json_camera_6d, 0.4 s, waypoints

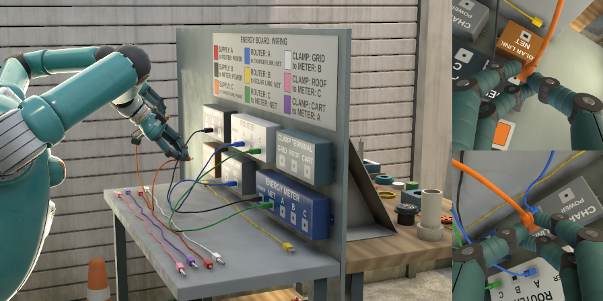R -122 13 1786, 69 68 24, 14 -46 88, 0, tips 0 -7 144, 12 13 147, -12 -4 142. L -202 -113 1966, 63 68 38, -62 13 78, 0, tips 0 8 144, 12 -14 147, -12 3 144. Base. Camera 510, -1 -98 -19
{"right": {"position": [-0.122, 0.013, 1.786], "rotation": [-0.711, 0.570, 0.412, 0.142, -0.458, 0.878], "gripper": 0.000, "thumb": [0.000, -0.007, 0.144], "index": [0.012, 0.013, 0.147], "middle": [-0.012, -0.004, 0.142]}, "left": {"position": [-0.202, -0.113, 1.966], "rotation": [-0.477, 0.723, -0.500, -0.616, 0.131, 0.777], "gripper": 0.000, "thumb": [0.000, 0.008, 0.144], "index": [0.012, -0.014, 0.147], "middle": [-0.012, 0.003, 0.144]}, "base": [0.000, 0.000, 0.000]}

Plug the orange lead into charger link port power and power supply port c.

{"right": {"position": [-0.070, 0.030, 1.820], "rotation": [-0.751, 0.602, 0.271, -0.048, -0.458, 0.887], "gripper": 0.000, "thumb": [0.000, 0.016, 0.130], "index": [0.012, -0.016, 0.131], "middle": [-0.012, -0.016, 0.135]}, "left": {"position": [-0.199, -0.113, 1.967], "rotation": [-0.493, 0.725, -0.481, -0.595, 0.123, 0.795], "gripper": 0.000, "thumb": [0.000, -0.005, 0.137], "index": [0.012, 0.002, 0.141], "middle": [-0.012, 0.010, 0.140]}, "base": [0.000, 0.000, 0.000]}
